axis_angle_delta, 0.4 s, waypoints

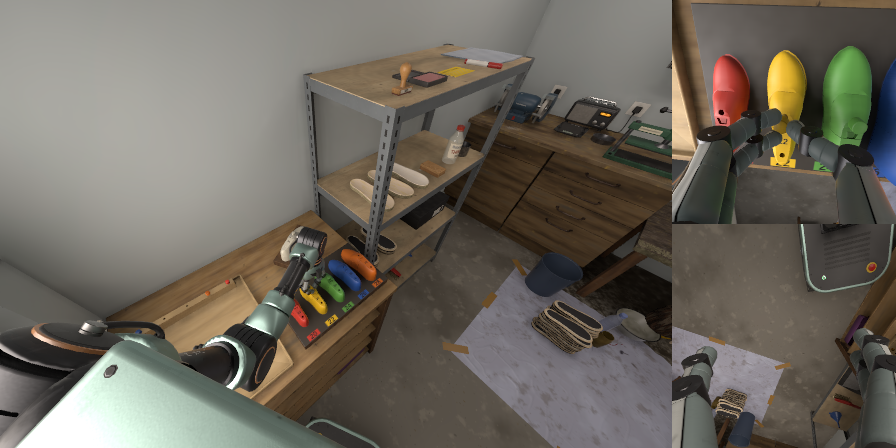R 182 -280 937, 1 -10 -100, 15 98 -10, 126, tips 0 -75 146, 12 74 147, -12 74 147. L 496 254 928, -8 4 -100, 86 -50 -9, 3, tips 0 11 144, 12 -10 146, -12 -9 146. Base. Camera 128 28 1680, 65 24 -72, 35 -94 0

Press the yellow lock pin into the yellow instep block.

right position: 0.0 0.0 0.0; index: 0.0 0.0 0.0; middle: 0.0 0.0 0.0
left position: 0.0 0.0 -0.5; rotation: -0.76 -0.65 0.00 0.1; gripper: 0.0; thumb: 0.0 -0.8 -0.4; index: 0.0 0.6 -0.3; middle: 0.0 0.6 -0.3
base: 0.0 0.0 0.0
